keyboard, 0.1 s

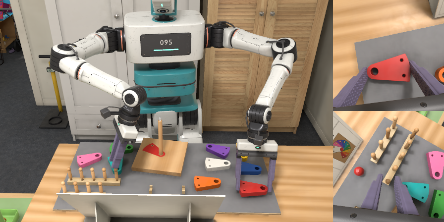R -190 766 891, -32 94 -11, -34 -1 94, 27. L 291 845 842, -3 94 -34, -100 0 9, 96. Base. Camera 1681, -1 53 85, 100 1 0

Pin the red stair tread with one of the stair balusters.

L> a9 r19 w5 e1 x10
